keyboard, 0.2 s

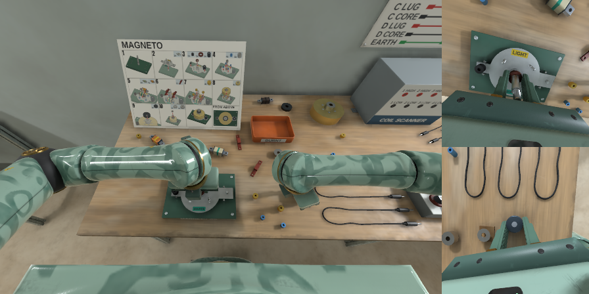R 239 515 189, 41 91 10, 24 -1 -97, 30. L -61 483 192, 1 99 15, 100 -1 -1, 27. Base. Head 0 55. Camera 538, 0 82 57, 100 0 0

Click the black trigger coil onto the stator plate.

R> x30 L> f3 w1 z11
